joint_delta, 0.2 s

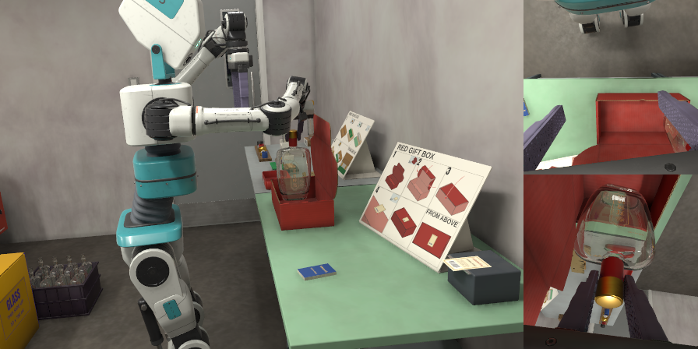R joints 86 7 -74 74 93 -66 -19, 525 156 270, 9 63 -77, -99 14 0, 34. L joints 133 8 -86 91 -47 97 -92, 303 -33 421, 0 0 -100, 0 100 0, 128. Torso joints 394. Base. Camera 54 -1516 565, 19 95 -24, 97 -21 -6

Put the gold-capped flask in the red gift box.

R480549506553498505498490 L500498500499500500501500
